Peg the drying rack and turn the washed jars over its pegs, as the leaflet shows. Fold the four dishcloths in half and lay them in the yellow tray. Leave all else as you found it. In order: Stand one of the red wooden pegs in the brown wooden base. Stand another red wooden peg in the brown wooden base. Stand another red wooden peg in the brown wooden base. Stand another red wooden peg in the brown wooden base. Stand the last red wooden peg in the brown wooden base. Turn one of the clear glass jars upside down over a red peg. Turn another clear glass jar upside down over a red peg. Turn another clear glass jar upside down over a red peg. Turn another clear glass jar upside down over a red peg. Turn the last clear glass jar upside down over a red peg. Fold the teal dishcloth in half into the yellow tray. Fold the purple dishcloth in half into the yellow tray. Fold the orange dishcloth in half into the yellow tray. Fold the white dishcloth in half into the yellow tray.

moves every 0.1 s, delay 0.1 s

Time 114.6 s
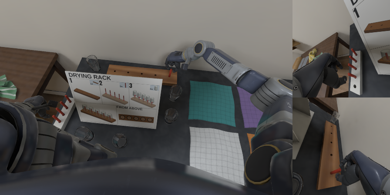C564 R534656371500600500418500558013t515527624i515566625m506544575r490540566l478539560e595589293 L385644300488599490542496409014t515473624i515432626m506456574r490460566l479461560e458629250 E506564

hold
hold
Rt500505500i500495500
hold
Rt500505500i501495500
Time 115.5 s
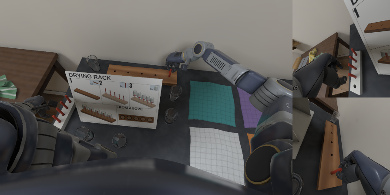C564 R534657371500600500418500558002t515534625i516558626m506543574r490540566l478539560e595589293 L385644300488599490542496409014t515473624i515432626m506456574r490460566l479461560e458629250 E506564

Rt500505498i500494498m500500497r500500498l501500498
Ri501495498r500500497
Rt500507498i501494498m500500497r500500497l501500497
Rm500500497r500500497
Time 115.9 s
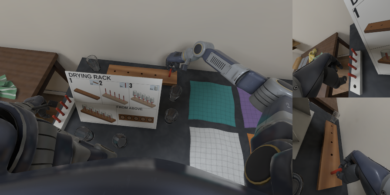C564 R534657371500600500418500558002t515534624i516557625m506544572r490540564l479539558e595589293 L385644300488599490542496409014t515473624i515432626m506456574r490460566l479461560e458629250 E506564

Rm500500497r500500497l500500498
Rt501507499m500500497l500500498
hold
R500498499m500500498r500501499l500501498
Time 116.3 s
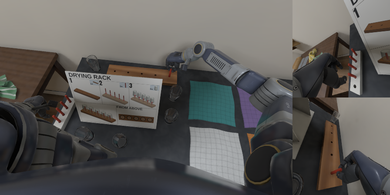C564 R534657371500600500418500558001t515534624i516557625m506544568r490540560l479539555e595589293 L385644300488599490542496409014t515473624i515432626m506456574r490460566l479461560e458629250 E506564

hold
R500497499
R500497499m500500499r500501499
R500497499
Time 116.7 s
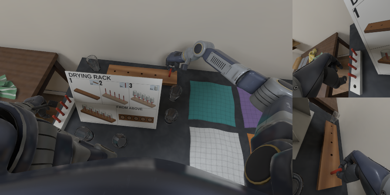C564 R534656371500600500418500558001t515534625i516557625m506544567r490541560l479540553e595589293 L385644300488599490542496409014t515473624i515432626m506456574r490460566l479461560e458629250 E506564

hold
hold
hold
R500496499
R500493499
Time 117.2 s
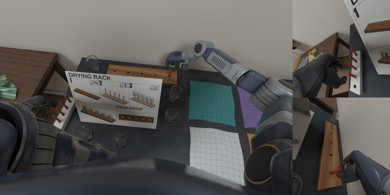C564 R534656371500600500418500558001t515534625i516557625m506544566r490542559l479540553e595589293 L385644300488599490542496409014t515473624i515432626m506456574r490460566l479461560e458629250 E506564

R500491499
R500491499
R500490499e502492504
R500490499
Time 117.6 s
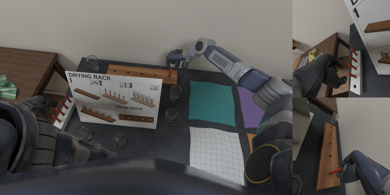C564 R534652371500600500418500558001t515534625i516557625m506544566r490542559l479540553e596587293 L385644300488599490542496409014t515473624i515432626m506456574r490460566l479461560e458629250 E506564

R500492499
R500494499
R500496499
hold
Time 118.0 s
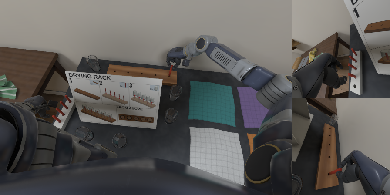C564 R534649371500600500418500558001t515534625i516557625m506544566r490542559l479540553e597585293 L385644300488599490542496409014t515473624i515432626m506456574r490460566l479461560e458629250 E506564

hold
R501502498
R501504498
R501505498t502507498
R500504499
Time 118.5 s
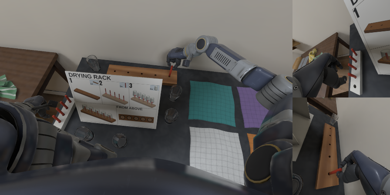C564 R535650371500600500418500558001t515534625i516557625m506544566r490542559l479540553e597585293 L385644300488599490542496409014t515473624i515432626m506456574r490460566l479461560e458629250 E506564

R500504499
R500504499
R500505499
R500505499
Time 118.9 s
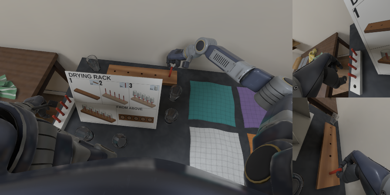C564 R535652371500600500418500558001t515535625i516557625m506544566r490542559l479540553e597587293 L385644300488599490542496409014t515473624i515432626m506456574r490460566l479461560e458629250 E506564

R500506499
R500506499
R500505499
R500504499
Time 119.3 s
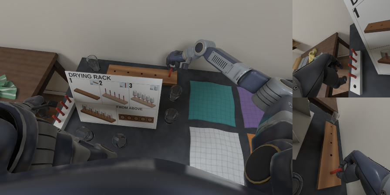C564 R535655371500600500418500558001t515535625i516557625m506544566r490542559l479540553e596588293 L385644300488599490542496409014t515473624i515432626m506456574r490460566l479461560e458629250 E506564

R500504499
R500504499
hold
hold
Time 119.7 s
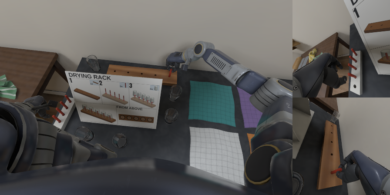C564 R535657371500600500418500558001t515535625i516557625m506544566r490542559l479540553e595589293 L385644300488599490542496409014t515473624i515432626m506456574r490460566l479461560e458629250 E506564

Rt501505499i501496499
Rt500502500i500499500
Rt500499500i500501500
Rt500498500i499502500
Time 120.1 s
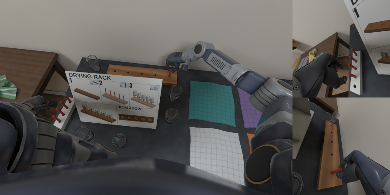C564 R535657371500600500418500558002t515534625i516558626m506544566r490542559l479540553e595589293 L385644300488599490542496409014t515473624i515432626m506456574r490460566l479461560e458629250 E506564

Rt500497500i499503500
Rt500496500i499504500
Rt500496500i499506500m500499503r500500502l500499502
Rm500498504r500500503l501498503
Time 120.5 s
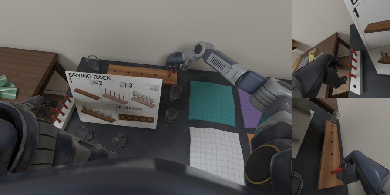C564 R535658371500600500418500558008t515530625i515562626m506544566r490542559l479540553e595590292 L385644300488599490542496409014t515473624i515432626m506456574r490460566l479461560e458629250 E506564

Rm500498504r500500504l501498503
Rm500499503l500499502
Rm500500502l500500502
Rm500501502r499500502
hold
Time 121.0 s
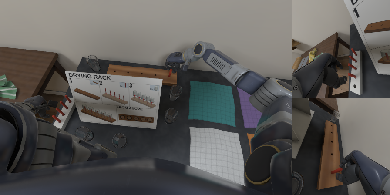C564 R535658371500600500418500558011t515528625i515566626m507542572r490541564l479538558e595590292 L385644300488599490542496409014t515473624i515432626m506456574r490460566l479461560e458629250 E506564

Rl500500501
Rm500501501r500499501
Rm500501501l500501501
Rr500499501
R500498499
R500494498
R500490498
R500488499
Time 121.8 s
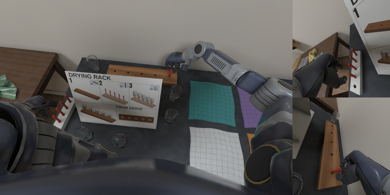C564 R535657371500600500418500558011t515528625i515566626m507543574r490540566l478539559e595589292 L385644300488599490542496409014t515473624i515432626m506456574r490460566l479461560e458629250 E506564

R500488499
R500489499e502492504
R500492499
R500496499
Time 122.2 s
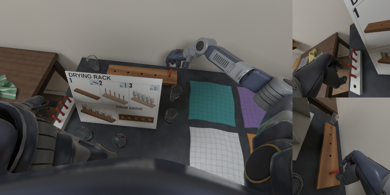C564 R535652371500600500418500558011t515528625i515566626m507543574r490540566l478539559e597586293 L385644300488599490542496409014t515473624i515432626m506456574r490460566l479461560e458629250 E506564

R500498499
hold
hold
Rt500506500i501494500
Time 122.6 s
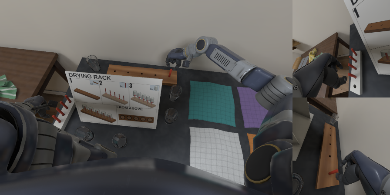C564 R535651371500600500418500558011t515528625i515566626m507543574r490540566l478539559e597586293 L385644300488599490542496409014t515473624i515432626m506456574r490460566l479461560e458629250 E506564

Ri501493500
Rt500506500i501493500
Rt500506500i501493500
Rt500506500i501493500
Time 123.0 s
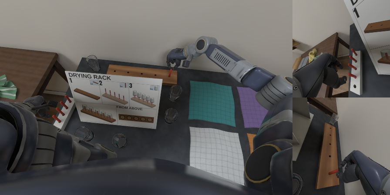C564 R535651371500600500418500558001t515535625i516559626m507544574r490540566l478539559e597586293 L385644300488599490542496409014t515473624i515432626m506456574r490460566l479461560e458629250 E506564

Rt500506499i501493499
Ri500496499
Rt501513496i502486495m500500499r500500499l501500499
Rt501517493i503482492m500500497r500500497l501500497
Rt501508497i502491497m500500497
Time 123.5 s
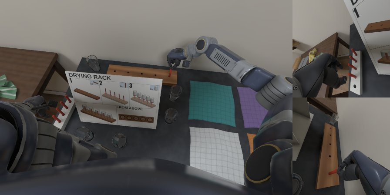C564 R535651371500600500418500558000t515541624i517551625m507544573r490540565l479539559e597586293 L385644300488599490542496409014t515473624i515432626m506456574r490460566l479461560e458629250 E506564

Rt500503499i500496499m500500497r500500497l501500497
R500500499i499497499m500500497r500500497l500500498
R500502499t500503499m500500497l500501498
R499503500r500501498
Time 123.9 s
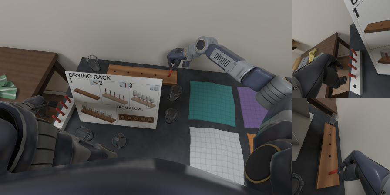C564 R535651371500600500418500558000t515540624i517552626m507544569r490540561l479539555e597586293 L385644300488599490542496409014t515473624i515432626m506456574r490460566l479461560e458629250 E506564

R500503500
R500503499r500501500
R500503498
R501503498t501511496i502489496m500500501l500500501
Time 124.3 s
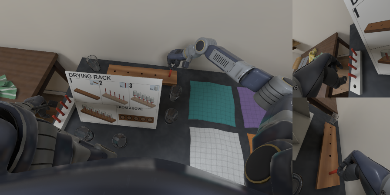C564 R535653371500600500418500558000t515540624i517551626m507544568r490541560l479540554e596587293 L385644300488599490542496409014t515473624i515432626m506456574r490460566l479461560e458629250 E506564

R501504498t504527487i506473486
R501505498t506540475i509460472m500500499r500501499l500500499
R501506498t507541474i510460471m500500497r500501497l500501498
R502508498t508539477i509461473
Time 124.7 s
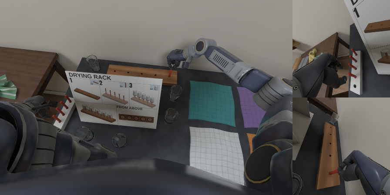C564 R535653371500600501418499558000t512543623i517549625m507544568r490542560l478540554e596587293 L385644300488599490542496409014t515473624i515432626m506456574r490460566l479461560e458629250 E506564

R502509498t510534480i508465476m500500497r500501498l500501498
R502505498t510520489i503485489m500500498
R501501498t510520489r500501499
R500501498t510520488i503485488
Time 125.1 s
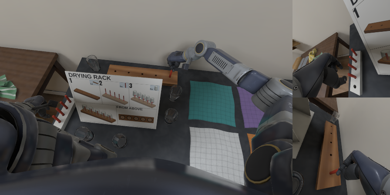C564 R535656371500600500418500558000t509556617i520532617m506546565r490543557l478542552e596588292 L385644300488599490542496409014t515473624i515432626m506456574r490460566l479461560e458629249 E506564

Rt510521487i504482486
Rt510521487i504482485
R500499499t509518489i504485488m500500498r500501498l500500499
Rt508511493i503492494l500501498
Rt507504498i501500500m500501497r499501498
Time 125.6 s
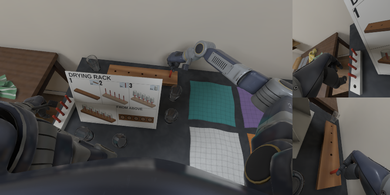C564 R535656371500600500418500558000t509558616i520531616m506547565r490543556l478542552e596589292 L385644300488599490542496409014t515473624i515432626m506456574r490460566l479461560e458629250 E506564

Rt506495502i500507504r499501498l500501498
Rt506497502i501503503
Rt507510495i503491494m500498499r500499500l501500500
Rt506506498i502495497m500498499r500500501
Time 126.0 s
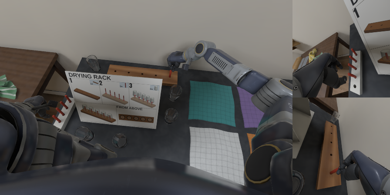C564 R535656371500600500418500558000t510556616i519535618m506548563r490544554l477543549e596589292 L385644300488599490542496409014t515473624i515432626m506456574r490460566l479461560e458629250 E506564

R499498499t506498502i500502501r500500501
R500496499t506496504i500505503
R500495499t506493505i499508504
R500495499t506492505i498510504m500498502r500499502l501499502
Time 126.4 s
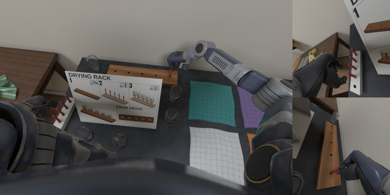C564 R535656371500600500418500558000t509554618i519537620m506546562r490544555l478543550e596588292 L385644300488599490542496409014t515473624i515432626m506456574r490460566l479461560e458629250 E506564

R500494499t507491505i498511504m500498505r500498504l501498504
R500494499m500498507r500498506l501497506
R500493499t507497503i498507503
R500493499t507497502m500500503l500500502
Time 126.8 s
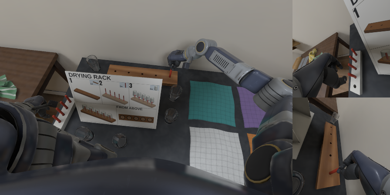C564 R535653371500600500418500558000t508550621i519540621m506544566r490542559l479540554e597588292 L385644300488599490542496409014t515473624i515432626m506456574r490460566l479461560e458629250 E506564

R500492499t507496502m500500501
R500491499i499507503
R500490499t507495503m500500502l501500500e502492503
R500490499i498508503r500499501l501499501
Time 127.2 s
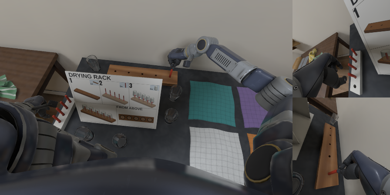C564 R535650371500600500418500558000t508550621i519541622m506544568r490541562l478540556e598586292 L385644300488599490542496409014t515473624i515432626m506456574r490460566l479461560e458629250 E506564

R500493499t507493503i498510503m500499503r500499502l501499502
Rt507493503i499509504m500499504r500499503l500499502
Rt507495502i500508503
Rt506495502m500500502r500500501
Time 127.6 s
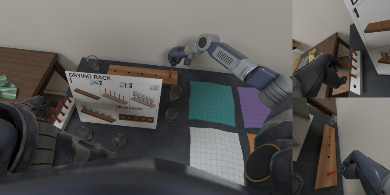C564 R535647371500600500418500558000t508550621i518541622m506543570r490540564l479539558e598584293 L385644300488599490542496409014t515473624i515432626m506456574r490460566l479461560e458629250 E506564

Rt506494503i500508503
Rt505494502m500500501r500500501l500500501
Rm500500502
Ri500508503
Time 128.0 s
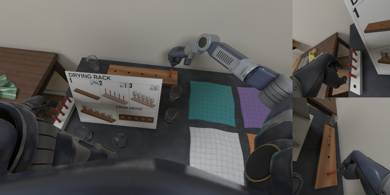C564 R535647371500600500418500558000t508548621i519543623m506543573r490540565l478539559e598584293 L385644300488599490542496409014t515473624i515432626m506456574r490460566l479461560e458629250 E506564

hold
Rt504495502i501507502
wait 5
Rt503496501
Ri501507502
hold
Rt502496502
hold
Rt502497501m500500499
Ri501507503
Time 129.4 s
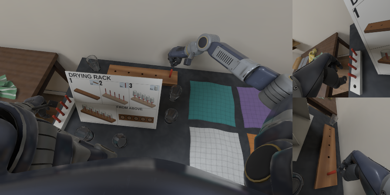C564 R535648371500600500418500558000t508546622i520544623m506543574r490540565l478539559e598584293 L385644300488599490542496409014t515473624i515432626m506456574r490460566l479461560e458629250 E506564

hold
hold
Rt500499500i501502501
Rt509501500i499509502m500500503
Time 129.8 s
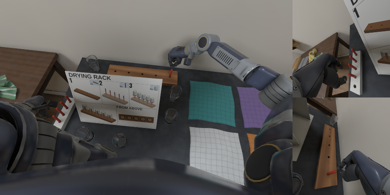C564 R535648371500600500418500558000t510544622i521550626m506543573r490540565l478539559e598584293 L385644300488599490542496409014t515473624i515432626m506456574r490460566l479461560e458629250 E506564

Rt531514494i500534503m499505524r500499511l501499503
Rt545528482i504565493m497541550r498515541l499504524
Rt540541467i508581472m498595534r493562552l489534544
Rt514545459m500598503r493602518l483572530
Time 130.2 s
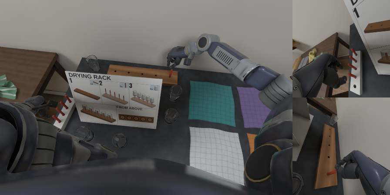C564 R535648371500600500418500558000t541556617i522584629m505551603r490539583l478537567e598584293 L385644300488599490542496409014t515473624i515432626m506456574r490460566l479461560e458629250 E506564

Rt498535467i503525481r495585489l482578498
Rt500516481i500507492r500533486l490541488
Rt501503496i497498502r500505496l499511492
Rt502487508i491472519m499474515r501485510l501498501
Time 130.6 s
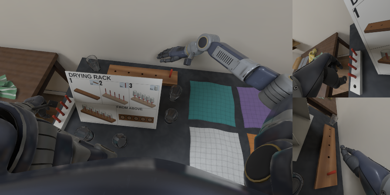C564 R535648371500600500418500558026t557602574i528639603m505648607r483639603l460617591e598584293 L385644300488599490542496409014t515473624i515432626m506456574r490460566l479461560e458629250 E506564

Rt492474515i491438526m499421512r503442514l504469512
Rt479462511i493427516m501402474r506410485l513432499
Rt468457498i497446502m503431453r506425453l515430471
Rt475470493r504465453l507459459
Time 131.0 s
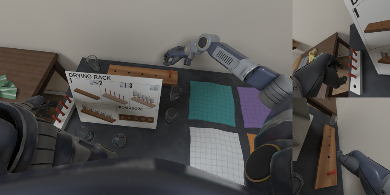C564 R535648371500600500418500558000t553584586i518593628m503589624r485595620l465596602e598584293 L385644300488599490542496409014t515473624i515432626m506456574r490460566l479461560e458629250 E506564

Rt485482494m501496487l505490473
Ri500496499m500499494r500499493l503499491
Rt497496499i501496499m500500496r500501496l501500495
R500500499i501496499r500501497
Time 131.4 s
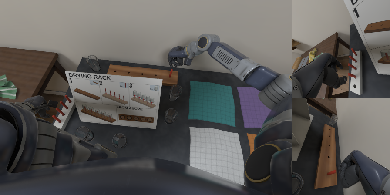C564 R535648371500600500418500558000t523546581i516553626m506543577r490539569l477538563e598584293 L385644300488599490542496409014t515473624i515432626m506456574r490460566l479461560e458629250 E506564

R500501499i501496499
R500503498
R500504498i500499500
R501505498
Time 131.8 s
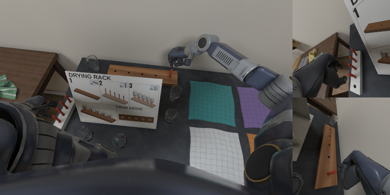C564 R535648370500600500418500558000t521544581i518548625m506544574r490540566l477538560e598585293 L385644300488599490542496409014t515473624i515432626m506456574r490460566l479461560e458629250 E506564

R501505498
R501504498
R500502499
R500501499
